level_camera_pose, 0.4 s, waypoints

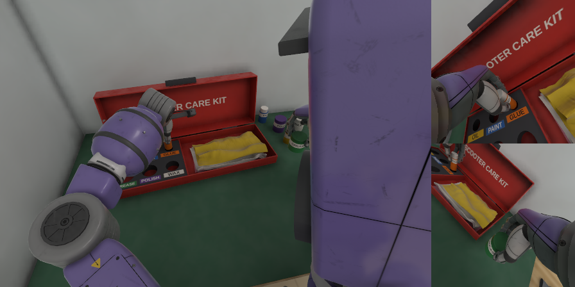R 262 439 509, -2 100 3, -54 -3 84, 43, tips 15 14 124, 23 72 125, 6 72 125, -10 43 56. L -159 467 537, -2 100 5, 33 5 -94, 18, tips 15 -29 124, 21 -63 125, 4 -61 125, -13 -57 122. Base. Camera 550, 0 68 73, 100 0 0
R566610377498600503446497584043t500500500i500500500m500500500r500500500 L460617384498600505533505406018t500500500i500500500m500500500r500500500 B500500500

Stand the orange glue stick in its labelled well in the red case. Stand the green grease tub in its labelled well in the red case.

R566610377498600503446497584028t501519497i499491498m499489497 L460619384498600505533505406003t501489497i500507498m500504499
